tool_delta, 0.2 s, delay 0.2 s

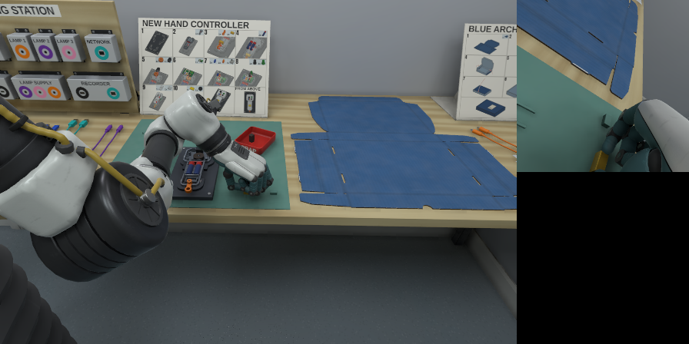R -15 453 526, 2 100 -1, 99 -2 -13, 9, tips 17 29 106, 18 62 108, 7 44 73, -10 40 65, -21 39 59. Base. Camera 458, 1 60 80, 100 -1 0

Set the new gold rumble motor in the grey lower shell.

R500500493500500500491t500505498i501494498m500500496r500500496l501500496 B500500500
